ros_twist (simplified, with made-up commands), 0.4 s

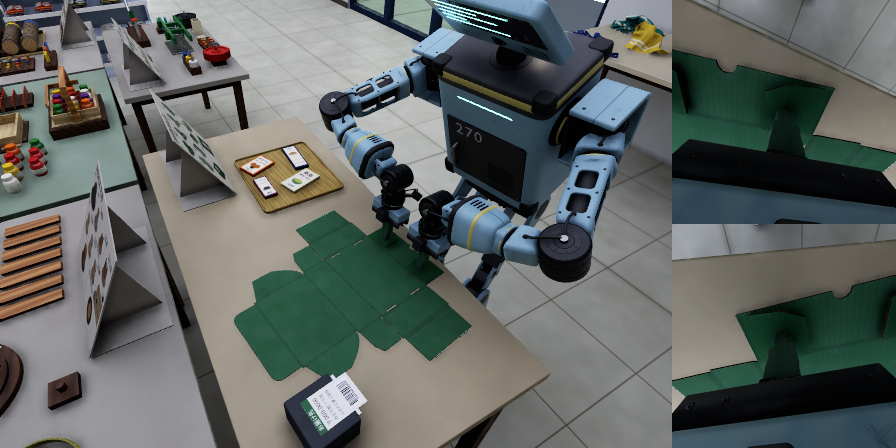R 384 -79 23, 9 0 -100, 2 100 0, 0. L 387 72 23, 9 1 -100, 1 100 1, 0. Base. Camera 1051 527 888, -45 -58 -68, -79 62 -1

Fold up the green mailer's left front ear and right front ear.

right_twist: {linear: {x: -0.001, y: -0.076, z: 0.113}, angular: {x: 0.00, y: 0.00, z: 0.00}}
right_gripper: {position: 0.000}
left_twist: {linear: {x: 0.002, y: 0.076, z: 0.115}, angular: {x: 0.00, y: 0.00, z: 0.00}}
left_gripper: {position: 0.000}
cmd_vel: {linear: {x: 0.000, y: 0.000}, angular: {z: 0.000}}
